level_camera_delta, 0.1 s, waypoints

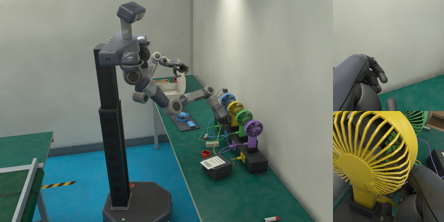R 353 929 1740, 40 91 8, 24 -2 -97, 2, tips 19 36 107, 18 59 107, 6 46 63, -10 43 56, -22 42 51. L 96 746 2153, 43 88 -18, -88 36 -30, 17, tips 17 -25 106, 17 -70 108, 6 -44 74, -10 -41 66, -21 -39 60. Base. Camera 1051, -2 43 90, 100 4 0

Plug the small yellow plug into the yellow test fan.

R506500500500499500498t504526480i506477482m500500500r500500500l501500500 L501500500500499500501t500500500i500500500m500500499r500500499l500500500 B500500500
